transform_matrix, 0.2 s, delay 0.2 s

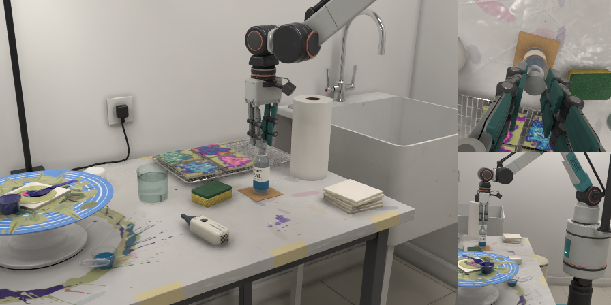R 680 174 157, 0 0 -100, -2 100 0, 25. Camera -336 911 534, 80 -50 -32, -53 -85 0
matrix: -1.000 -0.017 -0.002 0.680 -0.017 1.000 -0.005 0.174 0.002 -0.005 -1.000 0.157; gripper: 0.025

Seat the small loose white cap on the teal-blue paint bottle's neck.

matrix: -1.000 -0.013 -0.002 0.680 -0.013 1.000 -0.005 0.174 0.002 -0.005 -1.000 0.153; gripper: 0.000
